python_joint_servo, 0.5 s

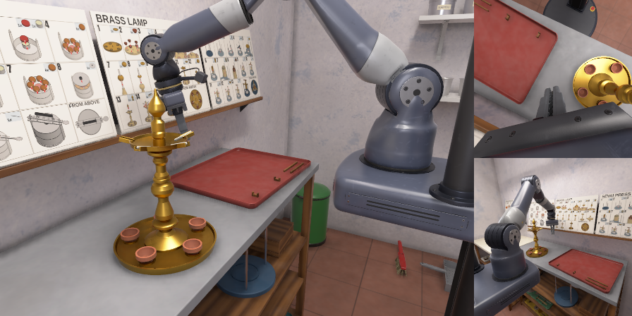R joints -22 54 58 -6 81 -21, 557 181 214, -17 -18 -97, -71 71 -1, 5. Torso joints 591. Base. Camera 1 829 427, 49 -81 -31, -85 -52 0
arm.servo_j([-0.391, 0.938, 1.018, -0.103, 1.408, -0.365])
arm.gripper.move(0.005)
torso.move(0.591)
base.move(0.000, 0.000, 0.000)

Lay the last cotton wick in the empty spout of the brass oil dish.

arm.servo_j([-0.541, 0.956, 0.742, -0.013, 1.603, -0.102])
arm.gripper.move(0.000)
